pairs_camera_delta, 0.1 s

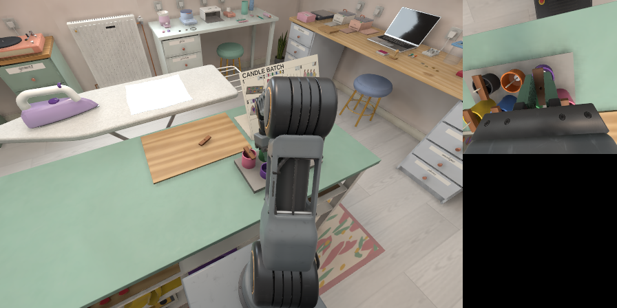R 145 15 750, 17 87 46, -90 33 -30, 17. Base. Head -26 48. Camera 687, 0 -67 -74

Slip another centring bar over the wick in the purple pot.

position x=-1 y=+4 z=+5 rotation rx=+0.1 ry=+0.0 rz=-0.2 grip=-9 | base forward=+0 left=+0 turn_left=+0.0
